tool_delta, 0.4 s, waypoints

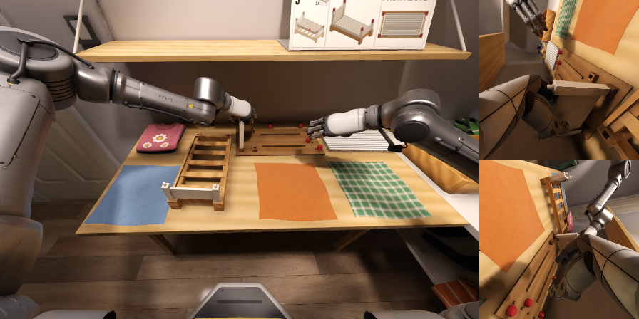R 293 345 464, -1 75 66, -100 0 -1, 49, tips 13 18 134, 25 84 135, 7 84 135, -11 84 131. L 9 378 609, 2 78 62, -100 0 3, 34, tips 15 -26 134, 25 -76 135, 6 -76 135, -11 -76 131. Base. Head 0 45. Camera 1276, 0 71 70, 100 0 0

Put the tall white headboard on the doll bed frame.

R499500499500500499499t500500500i500499500m500499500r500500500 L500501505500500500495t500499500i500500500m500500500r500501500 B500500500 E502500
